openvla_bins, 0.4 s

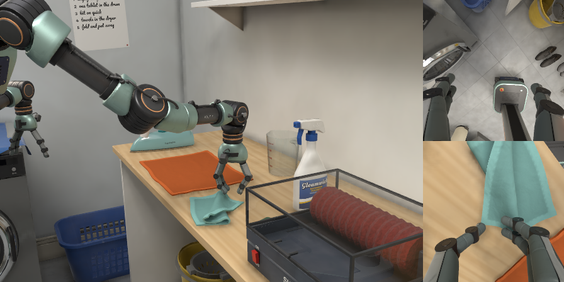R 65 144 1366, 1 96 27, -94 -8 33, 26, tips 0 -22 146, 12 21 147, -12 21 147. L -681 42 1684, 3 96 26, 94 6 -33, 126, tips 0 75 145, 12 -74 147, -12 -74 147. Camera 1352, -3 -96 -26

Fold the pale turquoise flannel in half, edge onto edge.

128 149 131 129 163 140 53 128 128 128 128 128 128 128 128 128 128 128 128 128 128 128 255 128 128 128 128 128 128 128 128 128
